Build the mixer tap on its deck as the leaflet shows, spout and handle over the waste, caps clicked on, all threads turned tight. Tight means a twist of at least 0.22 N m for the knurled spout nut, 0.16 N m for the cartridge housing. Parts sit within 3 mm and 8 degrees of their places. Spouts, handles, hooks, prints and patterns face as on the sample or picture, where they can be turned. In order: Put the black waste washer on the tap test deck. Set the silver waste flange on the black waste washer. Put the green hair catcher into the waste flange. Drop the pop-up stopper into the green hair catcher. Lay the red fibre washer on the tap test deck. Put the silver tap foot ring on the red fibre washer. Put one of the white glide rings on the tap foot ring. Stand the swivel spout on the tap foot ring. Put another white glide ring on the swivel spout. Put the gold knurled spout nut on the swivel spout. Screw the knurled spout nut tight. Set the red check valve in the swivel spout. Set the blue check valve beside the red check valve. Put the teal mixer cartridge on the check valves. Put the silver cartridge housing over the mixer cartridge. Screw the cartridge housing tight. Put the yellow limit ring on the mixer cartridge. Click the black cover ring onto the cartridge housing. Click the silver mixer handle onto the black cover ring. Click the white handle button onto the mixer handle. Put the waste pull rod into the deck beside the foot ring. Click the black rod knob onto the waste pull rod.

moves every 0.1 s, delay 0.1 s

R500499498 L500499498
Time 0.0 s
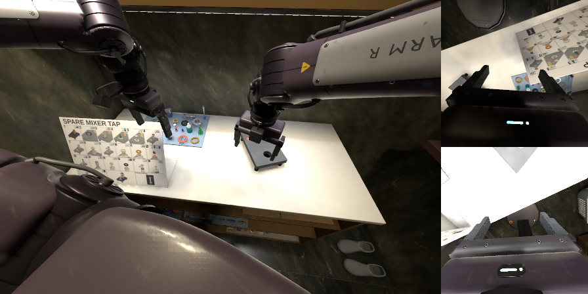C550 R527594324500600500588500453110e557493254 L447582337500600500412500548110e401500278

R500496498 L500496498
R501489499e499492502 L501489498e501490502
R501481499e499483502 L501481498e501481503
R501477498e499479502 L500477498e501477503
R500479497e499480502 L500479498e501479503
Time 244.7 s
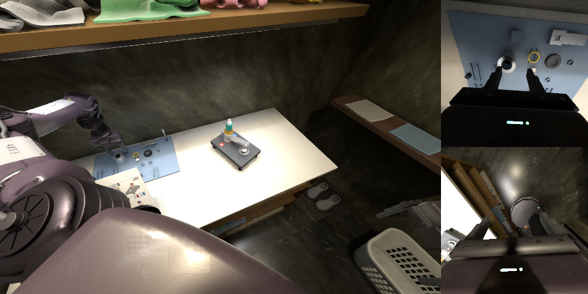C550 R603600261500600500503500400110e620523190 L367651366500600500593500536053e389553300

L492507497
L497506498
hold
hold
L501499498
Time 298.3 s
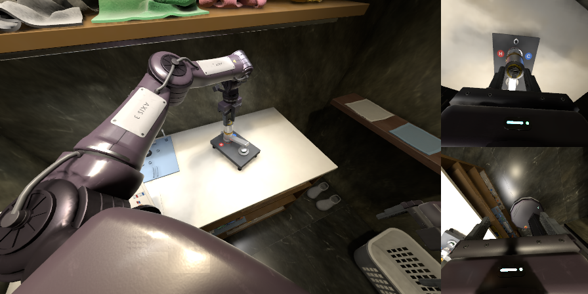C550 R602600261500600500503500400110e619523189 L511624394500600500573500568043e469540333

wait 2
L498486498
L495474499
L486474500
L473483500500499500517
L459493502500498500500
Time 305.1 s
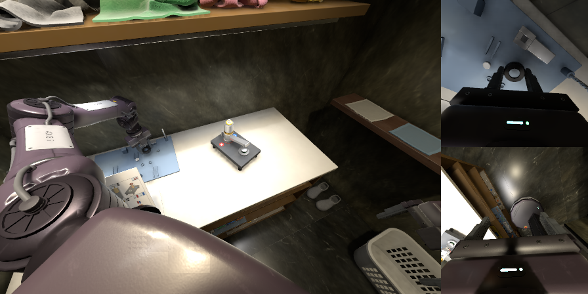C550 R603600261500600500503500400110e619522190 L398659380500600500563500578046e400554314

L543494517500502500500
L549496520
L550496519500502500500
L550494517500502500500
L550491516500502500500
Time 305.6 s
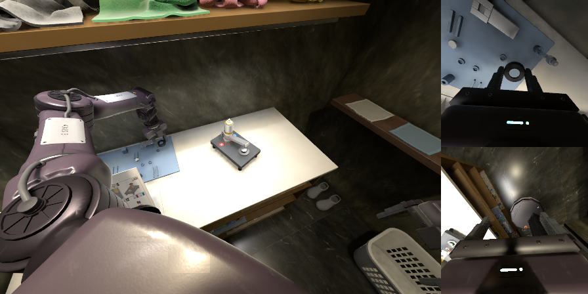C550 R603600261500600500503500400110e619522189 L422656390500600500566500575046e413555324

L550486514501502500500
L550481511501502500500
L548476507500502500500
L547471505500502500500
L544468501500502500500
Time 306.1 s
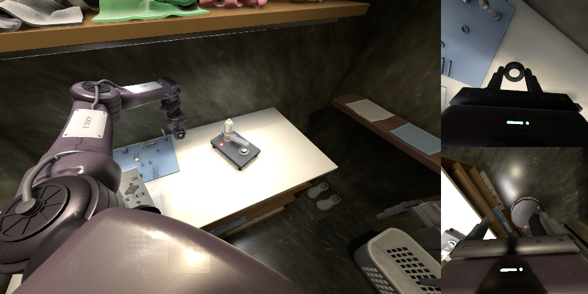C550 R602600261500600500503500400110e619522189 L446649396500600500568500573046e424553330

L542466499500502500500e525484507
L542465498e527480507
L542464497500502500500e530477506
L541465497e531477504
L542465498500502499500e534479503
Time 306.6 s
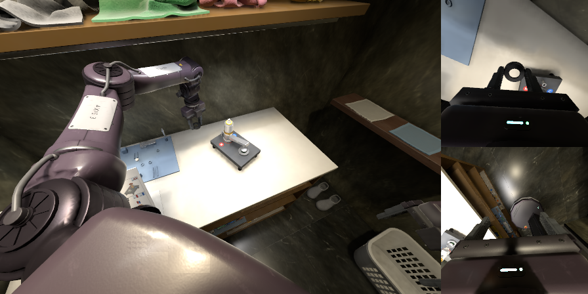C550 R602600261500600500503500400110e619522189 L472628397499600500571500570046e438540333

L543467498e539482502
L544471497500501500500e544484500
L548479495500501500500e547488498
L550488494500502500500
L545498494
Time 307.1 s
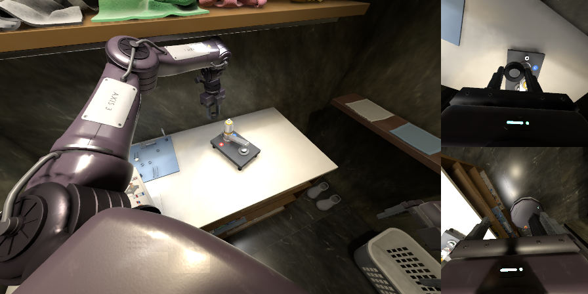C550 R602600261500600500503500400110e619522189 L497614396500600500573500569046e460533333

L536506494
L520512496
L507516497
L499514498
L497509499
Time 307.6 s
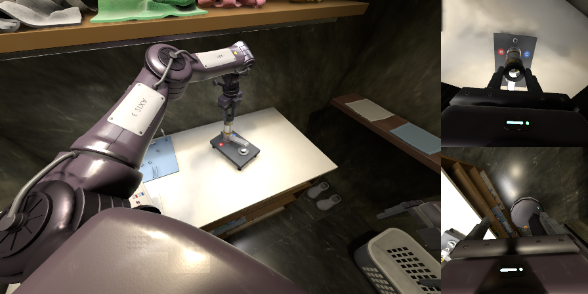C550 R602600261500600500503500400110e618523189 L511619394500600500573500568046e469537332

L498504498
hold
hold
hold
hold
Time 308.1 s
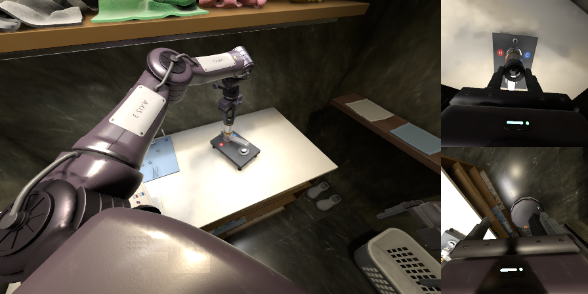C550 R602600261500600500503500400110e618523189 L511621394500600500573500568046e469538332

hold
L497500498
L496500498
L496500498
hold
hold
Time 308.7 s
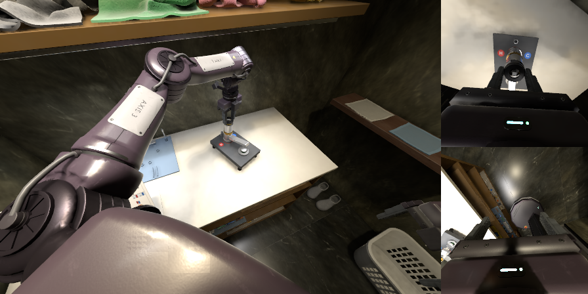C550 R602600261500600500503500400110e618523189 L510621394500600500573500568046e469538333

hold
L498502498
L498505498
L498505498
L498503498
hold
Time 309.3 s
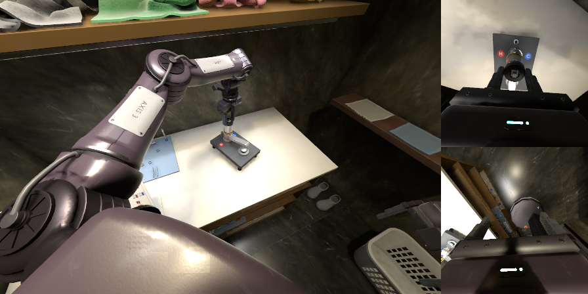C550 R602600261500600500503500400110e618523189 L510623394500600500573500568046e468539333

L498500498
hold
hold
L499500498
hold
L499500498
L499501498
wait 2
L498502498
L498504498
L497506498
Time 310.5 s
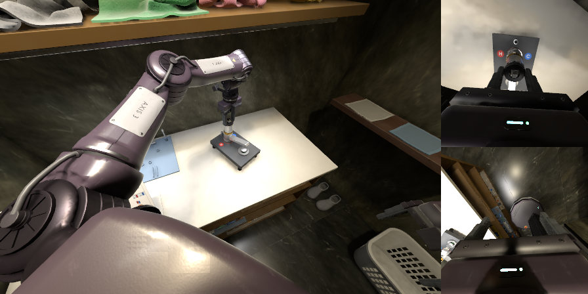C550 R602600261500600500503500400110e619523189 L510623394500600500573500568046e469539333

L497508498
L497510498
L498512498
L498514498
L497516498
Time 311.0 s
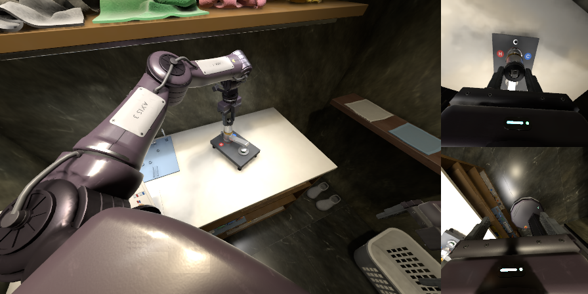C550 R602600261500600500503500400110e619522191 L511624395500600501573499568046e469540334

L497517498
hold
hold
hold
L498508497
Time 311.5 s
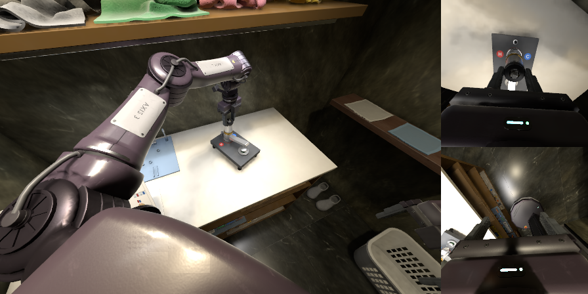C549 R602600262500600500503500400110e619522191 L511624396501600501573499568046e469540335

L498502497499501501510
L498500497
hold
hold
hold
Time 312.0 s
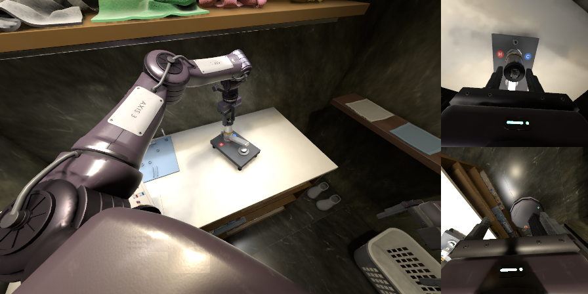C550 R602600261500600500503500400110e619523189 L510624394500600501574499568056e468539333

hold
hold
hold
L498488498
L498478498
L498478498
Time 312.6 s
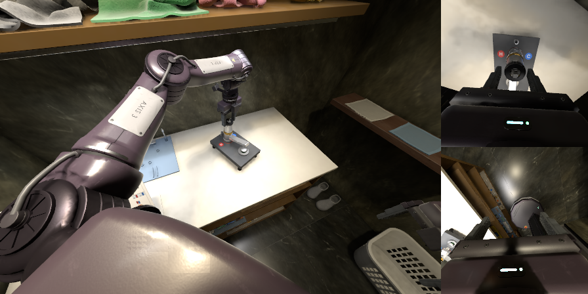C550 R602600261500600500503500400110e619523189 L510620394500600501574500567056e468537332

L496484498500499500489
L487491498500496500500
L475498498500493500500
L464506498500490500500
L457513497500488500500
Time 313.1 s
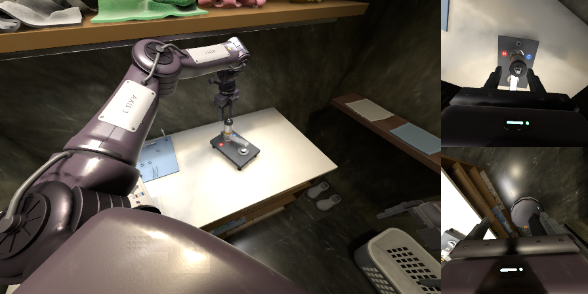C550 R602600261500600500503500400110e618523189 L503615394500600501568500573045e458534333

L454522497499487499500
L454529497499487499500
L453529497500486500500e468512499
L452525497500486501500e469509496
L449518497501486500500
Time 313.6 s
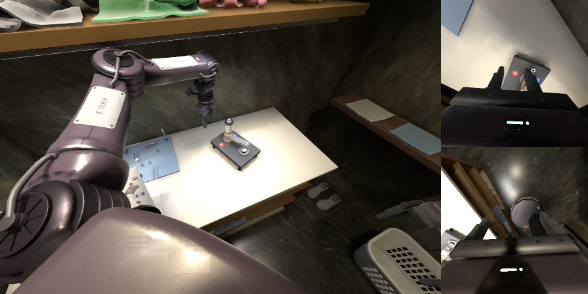C550 R602600261500600500503500400110e619523189 L481627393500600500550500586045e440539333

L446514497501486500500
L445511498502485500500
L445511498502485501500
L446510498502486501500
L447510498502486501500
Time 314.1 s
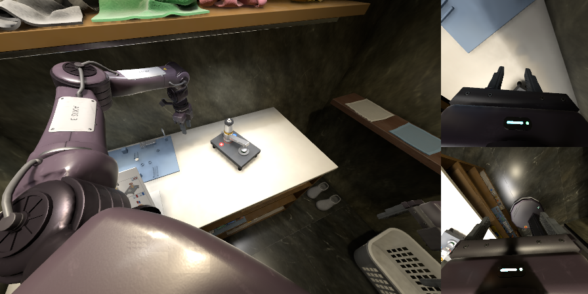C550 R602600261500600500503500400110e619522189 L453635392499600502525498597045e421543328

L447510498502486501500e479504488
L446510498503486500500
L446510498503486500500
L446511497502486500500
L446510498502485500500
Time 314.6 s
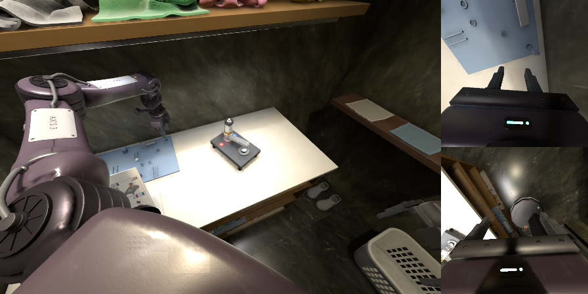C550 R602600261500600500503500400110e619522189 L423641392498600506498494600045e407547320

L447510498502485500500
L447510498502486500500
L449511497501487500500
L459515497501489500500
L472519498501492499500
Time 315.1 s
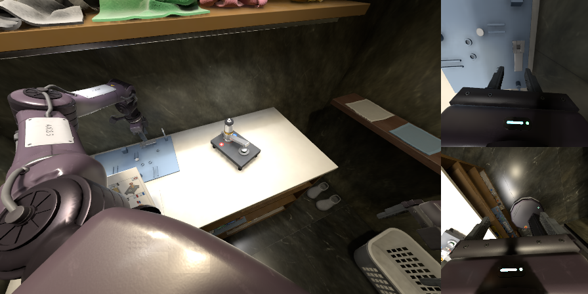C550 R603600261500600500503500400110e619522189 L391649391496600508469492595045e404552317

L485520498
L494518498500498500500
L498513499
L500508499
L501504498
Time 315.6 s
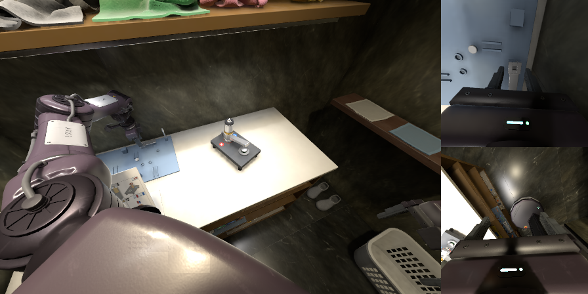C550 R603600261500600500503500400110e619522189 L385658391497600508463492593045e407557319

hold
hold
hold
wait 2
L501498499
L503497499
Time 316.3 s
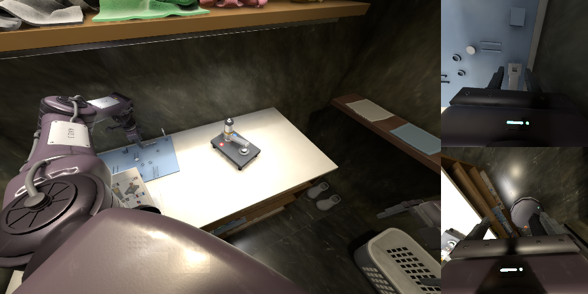C550 R603600261500600500503500400110e619522189 L385660391497600508463492593045e407558320

hold
hold
hold
L500508499
L500516500
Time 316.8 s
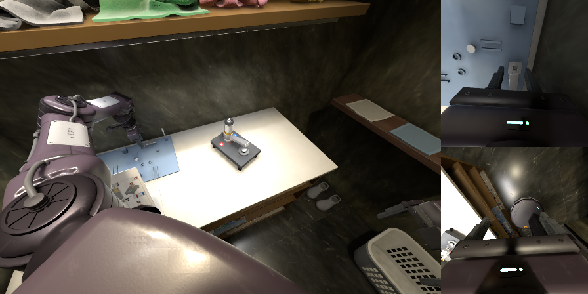C550 R603600261500600500503500400110e619522189 L386660391497600508463492593045e407557320

L500516500
L500511499
L501506498
L501502498
hold
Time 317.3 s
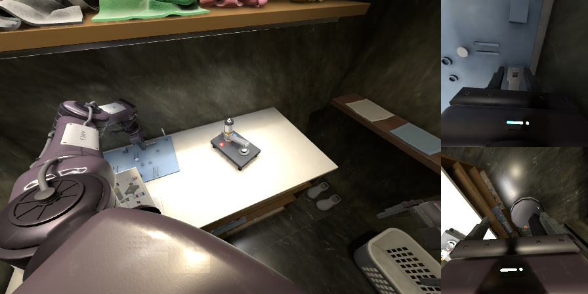C550 R603600261500600500503500400110e619522189 L386667392497600508463492593045e411562321

hold
L500499499500500500460
L500499499500500501460
L501499498500500501460
hold
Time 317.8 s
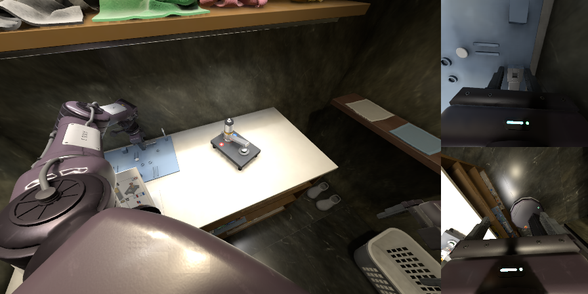C550 R603600261500600500503500400110e619522189 L385667392496600508463492593036e411563322

L500498498501500500464
hold
hold
hold
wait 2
L501485498
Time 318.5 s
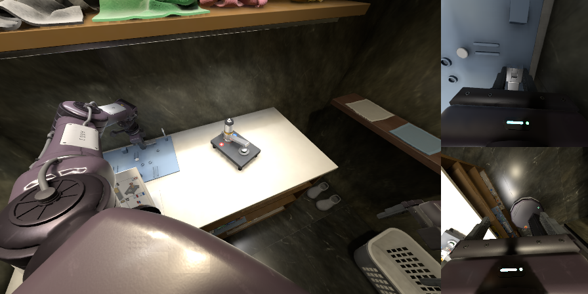C550 R603600261500600500503500400110e619522189 L385667392496600508463491593032e410562321

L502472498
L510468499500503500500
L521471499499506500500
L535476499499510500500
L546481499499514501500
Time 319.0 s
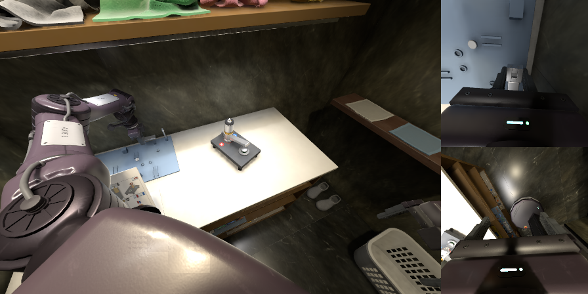C550 R603600261500600500503500400110e620522189 L392654392496600508469491595032e405554318

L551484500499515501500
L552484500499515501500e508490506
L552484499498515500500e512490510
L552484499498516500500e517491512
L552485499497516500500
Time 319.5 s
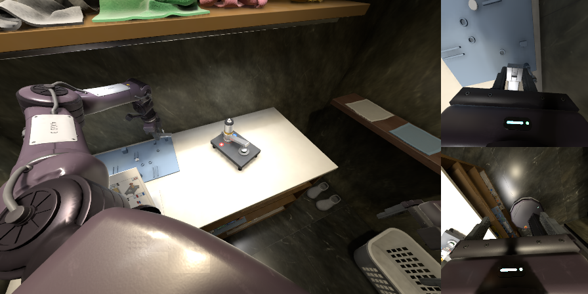C550 R603600261500600500503500400110e619522189 L416647393497600507495493600032e406550319

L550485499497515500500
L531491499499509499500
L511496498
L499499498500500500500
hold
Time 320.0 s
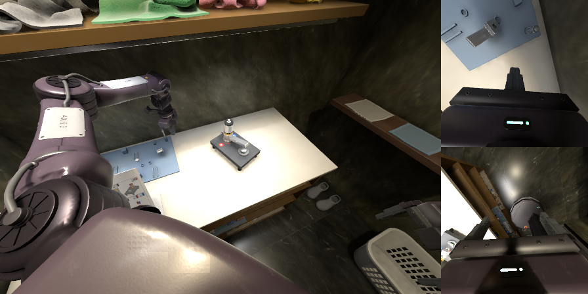C550 R602601261500600500503500400110e619523189 L436642392498600504515496599000e412548324

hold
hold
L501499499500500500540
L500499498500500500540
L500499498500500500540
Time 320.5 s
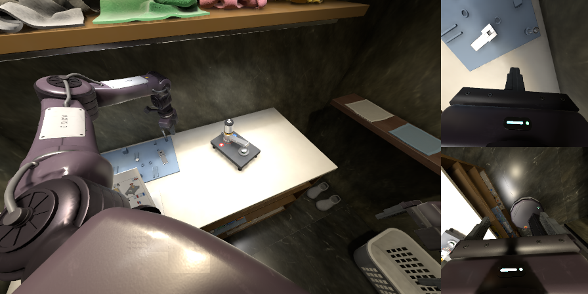C550 R602601261500600500503500400110e619523189 L436642393498600504515496599000e413548324

L500499498500500500540
L500498499500500500540
L500499499500500500540
L500499499500500500540
L500499498500500500540
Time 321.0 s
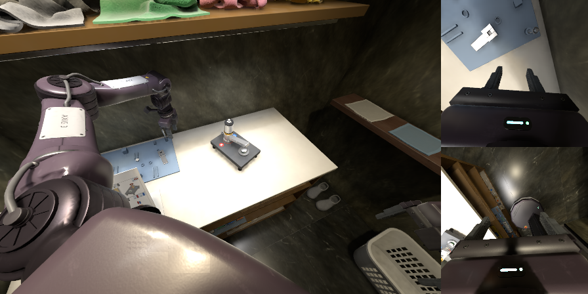C550 R602601261500600500503500400110e619523189 L436642393498600504515497599067e413548324

L500499498501500500531
hold
L500498499500500500500
hold
hold
